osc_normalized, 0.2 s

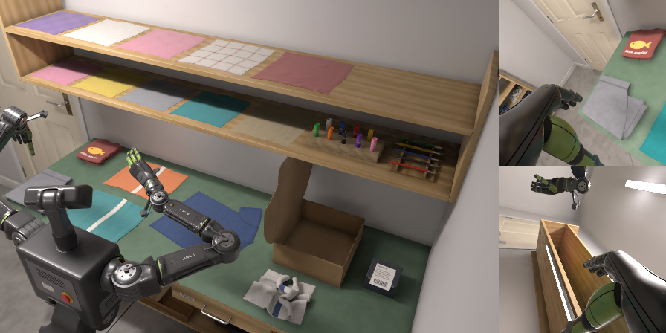R 453 40 442, 88 46 -10, -32 75 58, 96, tips 15 -12 123, 21 106 124, 4 106 125, -13 107 122, -28 104 102. L 362 577 408, 0 -1 -100, -50 -86 1, 96, tips 15 12 123, 21 -106 124, 4 -106 125, -13 -107 122, -28 -104 102. Base. Camera -563 -939 1384, 73 37 -58, 46 -89 0

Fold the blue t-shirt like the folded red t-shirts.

[0.167, -0.183, -0.305, 0.207, 0.561, -0.251, -1.00, 0.000, 0.000, 0.000, 0.000, 0.000, 0.000, 0.000, 0.000, 0.000, 0.000, 0.000, 0.000, 0.000, 0.000, 0.000, 0.000, 0.000, 0.000, 0.000, 0.000, 0.000, -1.00, 0.000, 0.000, 0.000, 0.000, 0.000, 0.000, 0.000, 0.000, 0.000, 0.000, 0.000, 0.000, 0.000, 0.000, 0.000, 0.000, 0.000, 0.000]
